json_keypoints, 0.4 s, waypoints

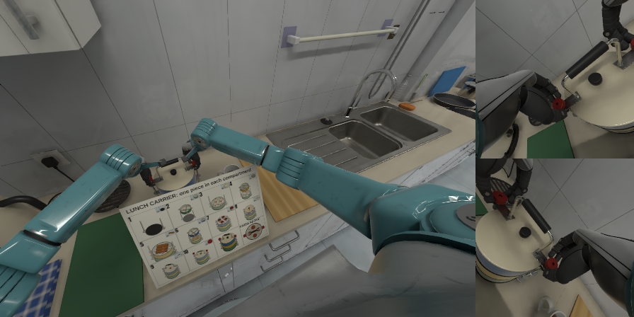R 610 -84 188, 0 -1 -100, 95 30 -1, 26, tips 15 26 124, 24 66 125, 5 67 125. L 599 94 187, 0 0 -100, -99 -12 0, 26, tips 17 -27 125, 24 -67 125, 7 -68 125. Base. Head -26 45. Camera 105 -36 684, 64 -31 -70, -44 -90 0
{"right": {"points": [610.9, -82.5, 307.6, 588.7, -90.7, 187.7, 632.3, -76.8, 187.5], "thumb": [14.5, 25.9, 124.3], "index": [23.6, 66.1, 124.8], "middle": [5.5, 67.1, 125.1]}, "left": {"points": [599.7, 94.6, 307.2, 576.6, 91.7, 187.2, 622.4, 97.1, 187.1], "thumb": [16.5, -26.6, 124.5], "index": [24.2, -67.3, 124.8], "middle": [6.9, -68.1, 124.5]}, "base": [0.0, 0.0, 0.000], "head": [-0.451, 0.782]}

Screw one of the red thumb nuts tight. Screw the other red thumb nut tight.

{"right": {"points": [611.9, -84.7, 308.1, 598.3, -99.8, 188.1, 625.7, -69.7, 188.1], "thumb": [15.5, 30.0, 124.3], "index": [23.6, 66.8, 125.1], "middle": [6.5, 66.4, 125.1]}, "left": {"points": [599.8, 94.2, 307.9, 584.1, 79.3, 187.9, 614.6, 109.8, 187.9], "thumb": [15.7, -28.9, 123.6], "index": [24.2, -66.9, 124.8], "middle": [5.9, -67.8, 124.7]}, "head": [-0.449, 0.782]}
